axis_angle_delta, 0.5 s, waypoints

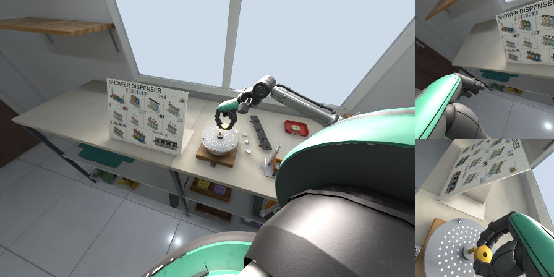R 417 -342 167, 0 0 -100, 91 42 0, 20, tips 14 28 124, 23 61 125, 5 65 125, -10 43 56, -22 42 51. L 380 196 391, 0 0 -100, -100 0 0, 96, tips 15 12 123, 21 -106 124, 4 -106 125, -13 -107 122, -28 -104 102. Base. Head -32 45. Camera 82 -43 554, 58 -37 -73, -53 -85 2

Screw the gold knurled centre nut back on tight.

right position: 1.0 0.6 -0.2; rotation: -0.01 0.01 1.00 22.6; gripper: 0.5; thumb: 0.0 1.8 -0.5; index: 0.0 -0.6 -0.2; middle: 0.0 -1.1 -0.4; ring: 0.0 0.0 0.0; little: 0.0 0.0 0.0
